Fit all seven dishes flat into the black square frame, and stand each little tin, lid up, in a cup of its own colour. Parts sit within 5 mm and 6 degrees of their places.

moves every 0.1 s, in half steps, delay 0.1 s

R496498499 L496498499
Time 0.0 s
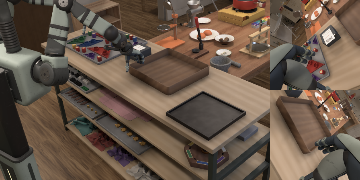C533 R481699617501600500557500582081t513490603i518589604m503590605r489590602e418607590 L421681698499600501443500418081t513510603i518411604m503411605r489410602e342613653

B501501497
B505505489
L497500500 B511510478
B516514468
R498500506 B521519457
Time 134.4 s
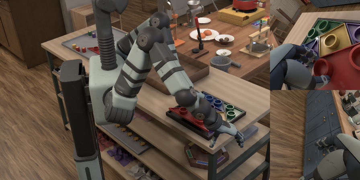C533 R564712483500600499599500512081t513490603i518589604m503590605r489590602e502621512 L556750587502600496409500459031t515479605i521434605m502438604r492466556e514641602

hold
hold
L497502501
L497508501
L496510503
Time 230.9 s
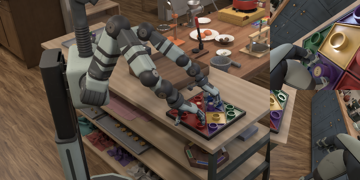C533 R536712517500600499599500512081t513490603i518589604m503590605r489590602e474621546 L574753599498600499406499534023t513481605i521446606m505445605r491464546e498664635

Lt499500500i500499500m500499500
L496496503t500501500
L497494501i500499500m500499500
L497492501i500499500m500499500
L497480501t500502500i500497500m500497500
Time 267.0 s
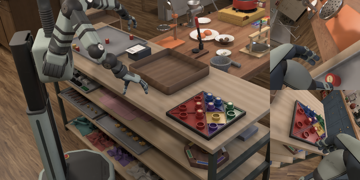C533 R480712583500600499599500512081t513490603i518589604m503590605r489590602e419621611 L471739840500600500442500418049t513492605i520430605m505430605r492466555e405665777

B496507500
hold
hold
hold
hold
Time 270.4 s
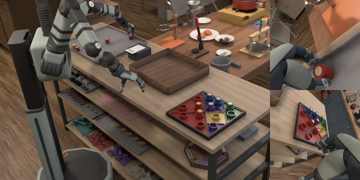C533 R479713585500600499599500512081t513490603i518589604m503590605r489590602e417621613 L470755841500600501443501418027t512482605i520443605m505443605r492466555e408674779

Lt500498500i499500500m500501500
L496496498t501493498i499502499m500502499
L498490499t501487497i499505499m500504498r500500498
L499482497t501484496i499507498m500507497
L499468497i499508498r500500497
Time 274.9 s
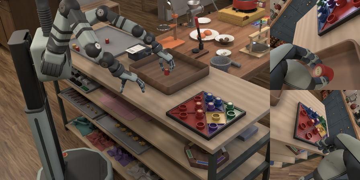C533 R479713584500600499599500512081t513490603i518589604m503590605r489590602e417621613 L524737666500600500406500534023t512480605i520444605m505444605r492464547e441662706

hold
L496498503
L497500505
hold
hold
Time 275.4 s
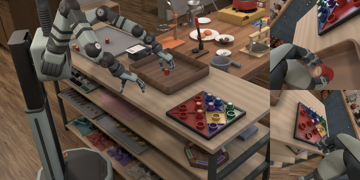C533 R479713584500600499599500512081t513490603i518589604m503590605r489590602e417621613 L524737667500600500406500534023t512480605i520444605m505444605r492464547e441662707

hold
B500499500
B504494500
B510484500
B518473500
L503502493 B524463501
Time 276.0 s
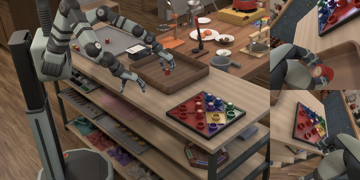C533 R483712580500600499599500512081t513490603i518589604m503590605r489590602e422621607 L528736662500600499406501534023t512480605i520444605m505444605r492464547e446662701

L504502491502500501500 B529455501
B532450500
B533448500
B532449500
B530452500
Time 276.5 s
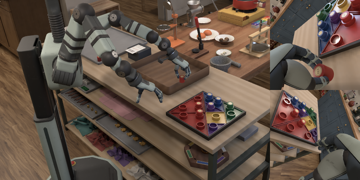C533 R504713554500600500599500512081t513490603i518589604m503590605r489590602e442621583 L549737636500600500406500534023t512480605i520444605m505444605r492464547e466662676

B527459501
B522467501
B515476500
B508486500
hold
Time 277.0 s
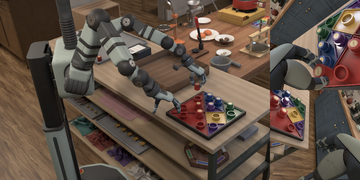C533 R517713539500600499599500512081t513490603i518589604m503590605r489590602e454620569 L561737622500600501406499534023t512480605i520444605m505444605r492464547e478661662

hold
hold
hold
hold
hold
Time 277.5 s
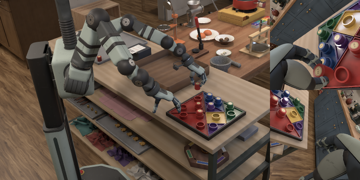C533 R516713540500600499599500512081t513490603i518589604m503590605r489590602e454621568 L561737622500600500406500534023t512480605i520444605m505444605r492464547e478662662

hold
hold
hold
L496498503
L498512499
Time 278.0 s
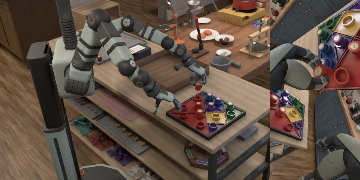C533 R516713540500600499599500512081t513490603i518589604m503590605r489590602e454621568 L561737622500600500406500534023t512480605i520444605m505444605r492464547e478662662

L496534494498500499500
L496544494496500498500
L496544498
L496532503
hold
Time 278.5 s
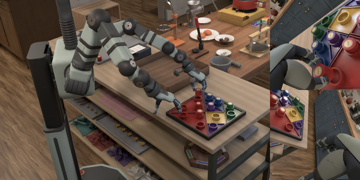C533 R516713539500600499599500512081t513490603i518589604m503590605r489590602e454621568 L561747621500600499406501534023t512480605i520444605m505444605r492464547e480668661

hold
hold
hold
L497500501
L497504501
L497508501498500499500
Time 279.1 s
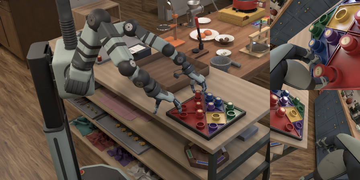C533 R516713539500600499599500512081t513490603i518589604m503590605r489590602e454621568 L560748621500600499406501534023t512480605i520444605m505444605r492464547e480668661

L497508501
L497510501
L497510501
L496510503
L496510503
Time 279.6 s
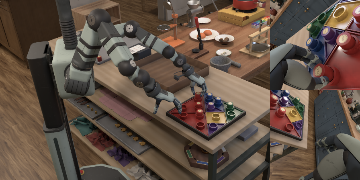C533 R516713539500600499599500512081t513490603i518589604m503590605r489590602e454621568 L561750621501600498406501534023t512480605i520444605m505444605r492464547e480671661

L496510503
L497506501
hold
L496504503
hold
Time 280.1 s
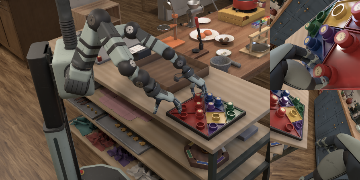C533 R516713539500600499599500512081t513490603i518589604m503590605r489590602e454621568 L561752621501600498406502534023t512480604i520444605m505444605r492464547e481672661

hold
L496502503t501491498i500505499m499504499
L496500503t500498500i500501500m500501500
Lt500501500i500499500m500499500
L496498503
Lt500501500i500499500m500499500
L496492503i500499500m500499500
L497480501t500504500i500495500m500496500
L496468505t500507500i500491500m500492500r500501503
L485466526500496500500t500507500i500490500m500491500r500502505
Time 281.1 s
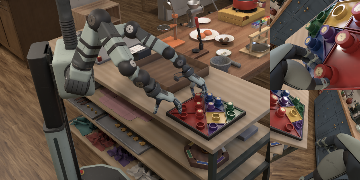C533 R516713539500600499599500512081t513490603i518589604m503590605r489590602e454621568 L560749621501600498406501534034t512485605i520438606m505439605r492465547e480669661

L473468551500490500500r500502507
L460470574500484500500
L453470588500480500500r500500504
L450472594500478500500
L451476592499478502500
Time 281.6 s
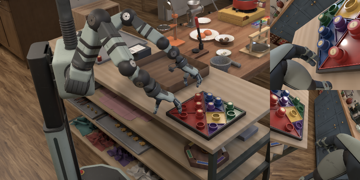C533 R516713539500600499599500512081t513490603i518589604m503590605r489590602e454621568 L552741638501600498402502521045t512490605i520432605m505432605r492467555e474653676

L450484594499478502500e469466567
L448492593500478500500e470474566
L447496595502478501500
L447496596502478501500
L446496594500478500500
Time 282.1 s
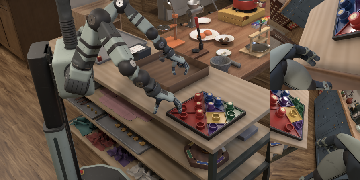C533 R516713540500600499599500512081t513490603i518589604m503590605r489590602e454620568 L539738664501600499400501500045t512490605i520432605m505432605r492466555e465644694

L446496594499478502500
L445496595501478503500
L446494594502478501500
L444494593500476500500
L444496593500476500500
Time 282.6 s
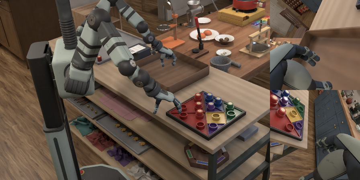C533 R516713540500600499599500512081t513490603i518589604m503590605r489590602e454620568 L523737692502600499403501476045t512490605i520432605m505432605r492466555e451640709

L444496593500478500500e445504553
L444496593502478501500e442506552
L444496588501478503500
L443494590499478502500
L442496587500478500500
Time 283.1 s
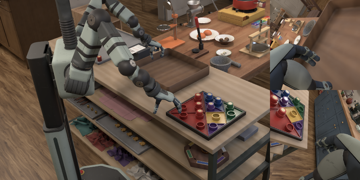C533 R516713540500600499599500512081t513490603i518589604m503590605r489590602e454621568 L509736715501600499409501458045t512490605i520432605m505432605r492466555e434641723

L441496589502478501500
L441494589502478501500
L441494589500478500500
L439498588500478500500e456492503
L440500587501478503500e487466476
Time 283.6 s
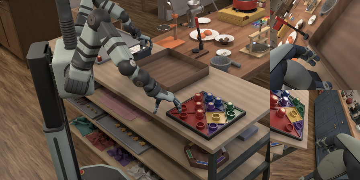C533 R516712540500600499599500512081t513490603i518589604m503590605r489590602e454621568 L492735743501600499421500438045t512490605i520432605m505432605r492466555e417642729

L440496587502476501500e504460464
L440496587502476501500e505470471
L437498587500478500500e509482482
L436502587500478500500e518488486
L435502588500476500500e528494487
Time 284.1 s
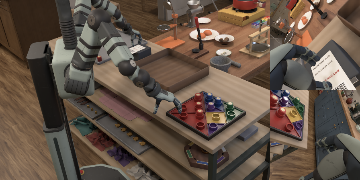C533 R516712540500600499599500512081t513490603i518589604m503590605r489590602e454621568 L476735767501600499436500423045t512490605i520432605m505432605r492466555e419635722

L436502587500476500500e535502492
L437506585502478501500e539512501
L437512583502478501500e541524511
L435516584500476500500e540534519
L433516583500478500500e524542527
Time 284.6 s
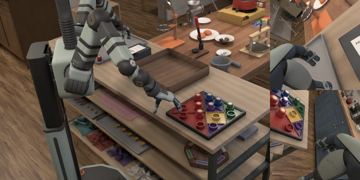C533 R516713540500600499599500512081t513490603i518589604m503590605r489590602e454621568 L459738791501600500455500411045t512490605i520432605m505432605r492466555e429640724

L433514583500478500500
L433516583500478500500
L431516582502478501500
L432516580502476501500
L432514580502476501500
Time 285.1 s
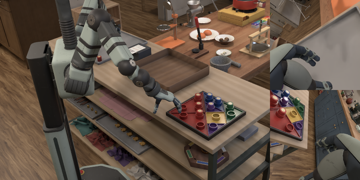C533 R516712540500600499599500512081t513490603i518589604m503590605r489590602e454621568 L441742814500600499474499403045t512490605i520432605m505432605r492466555e424653734

L433514579502478501500
L440514569500480500500
L450514558501484498500
L466518539503490499500
L479522521502494501500
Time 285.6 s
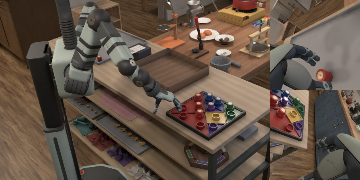C533 R516712540500600499599500512081t513490603i518589604m503590605r489590602e454621568 L428747831500600499489499401045t512490605i520432605m505432605r492466555e417670742

L490512506
L496502498
hold
hold
hold
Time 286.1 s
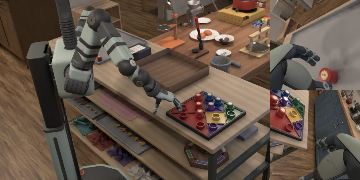C533 R516713540500600499599500512081t513490603i518589604m503590605r489590602e454621568 L426749833500600500491500400045t512490605i520432605m505432605r492466555e416673743

hold
L500498496
L499496493
L498496495
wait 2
L495500496
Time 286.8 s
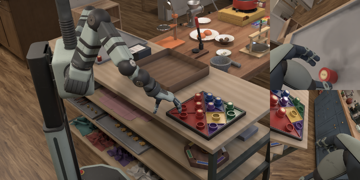C533 R516713540500600499599500512081t513490603i518589604m503590605r489590602e454621568 L426749833500600500491500400045t512490605i520432605m505432605r492466555e416673743

L491506496501498503500
L493520497
L495530496
L497522496
hold
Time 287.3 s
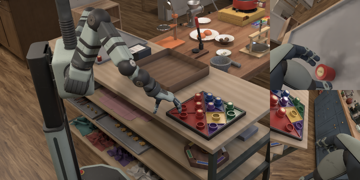C533 R516713540500600499599500512081t513490603i518589604m503590605r489590602e454621568 L425755832499600500492500400045t512490605i520432605m505432605r492466555e416676743

hold
L497496496
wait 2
Lt500496500i500504500m500503500
Lt500495500i500505500m500505500
Li500505500
Lt500495500i500506500m500505500
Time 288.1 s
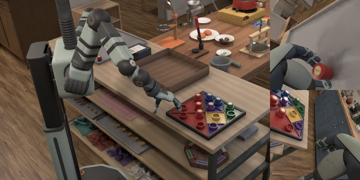C533 R516713540500600499599500512081t513490603i518589604m503590605r489590602e454621568 L425755832499600500492500400037t512486605i520436605m505436605r492466555e416676743

Lt500495500i500506500m500505500
Li500506500m500505500
Lt500495500i500506500m500505500
Lt500495500i500506500m500505500
Lt500500499i499501499m500505500
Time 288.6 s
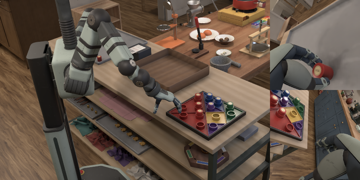C533 R516713540500600499599500512081t513490603i518589604m503590605r489590602e454621568 L425755832499600500492500400025t512481605i521444606m505443605r492466555e416676743

Lt501495499i499503499m500501500
Lt501489498i499505499m500502499r500500499
Lt502483496i499507498m500504498r500500497
L499488497t501484496i499508498m500506497
L499472497t501484496i499509497m500507497
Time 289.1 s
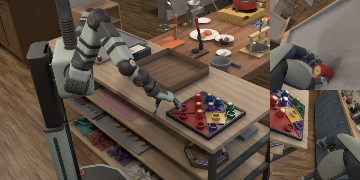C533 R516712540500600499599500512081t513490603i518589604m503590605r489590602e454621568 L425754833499600500492500400023t512480604i520444605m505444605r492466553e416676743

L503452493501502498500r500500498
L512438484500504500500r500500498
L527438467500510500500i498509498r500500498
L550452442500520500500
L565468425500526500500r500500498
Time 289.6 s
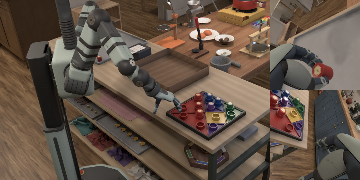C533 R516712540500600499599500512081t513490603i518589604m503590605r489590602e454621568 L432741825499600500483500401023t512480605i520444606m506444605r492466550e420660738

L570478420500528500500
L572482420500528500500
L571482417498528499500r500499498
L568482415498528499500
L565482416500528500500
